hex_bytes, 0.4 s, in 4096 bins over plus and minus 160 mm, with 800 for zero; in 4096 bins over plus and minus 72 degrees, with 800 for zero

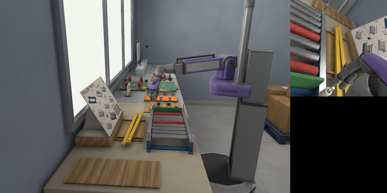R 72 489 1537, -2 100 -2, -54 -2 -84, 30, tips 15 26 122, 23 70 122, 6 70 123, -8 32 78, -18 32 69. Base. Camera 633, 0 29 96, 100 -1 0

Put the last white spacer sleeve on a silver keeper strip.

88F3B9A138188025FFAD7800800800800800800800800800800800800800800800800800800
